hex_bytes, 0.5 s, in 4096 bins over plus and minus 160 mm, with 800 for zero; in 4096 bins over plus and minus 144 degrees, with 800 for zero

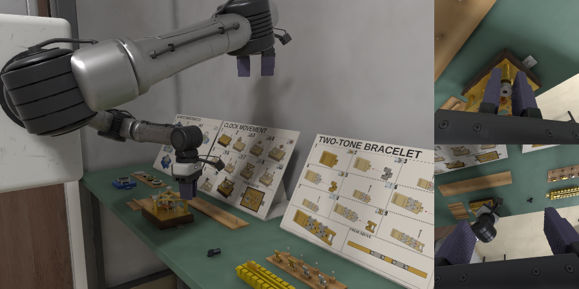R 109 -27 1020, 0 100 0, 54 0 -84, 94. L -93 335 1029, 0 100 0, -38 0 -92, 18. Base. Camera 424, 0 17 98, 100 2 0

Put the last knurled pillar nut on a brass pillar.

8008008008008008000007B18828027FF800B8AFFC800800800
